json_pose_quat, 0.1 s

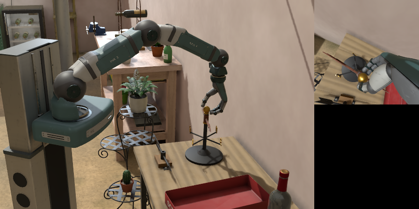R 461 462 245, -59 -13 -80, 78 18 -60, 33, tips 15 23 125, 24 71 125, 6 71 125. Base. Camera 776 -1085 897, -31 87 -38, 94 34 0
{"arm": {"position": [0.461, 0.462, 0.245], "rotation": [0.198, -0.592, -0.740, 0.249], "gripper": 0.033, "thumb": [0.015, 0.023, 0.125], "index": [0.024, 0.071, 0.125], "middle": [0.006, 0.071, 0.125]}, "base": [0.000, 0.000, 0.000]}

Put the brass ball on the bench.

{"arm": {"position": [0.461, 0.460, 0.245], "rotation": [0.256, -0.764, -0.561, 0.189]}}
